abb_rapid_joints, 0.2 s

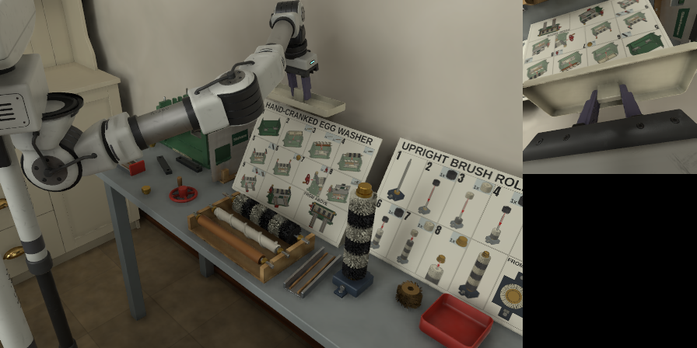R joints 12 104 -80 68 -89 92 -149, 852 262 1107, 23 11 -97, -44 90 0, 36. Torso joints 656. Base. Camera 370 -846 1529, 27 83 -49, 95 -31 0
MoveAbsJ [11.9,103.7,-79.9,67.5,-88.6,92.1,-149.3], vmax, fine, tool0;
g_MoveTo 35.6;
Set_torso [656.5];
Set_base [0.0,0.0,0.0];

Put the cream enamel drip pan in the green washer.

MoveAbsJ [12.0,103.8,-79.8,67.6,-88.5,92.2,-149.2], vmax, fine, tool0;
g_MoveTo 21.2;
Set_base [-15.4,32.9,0.0];
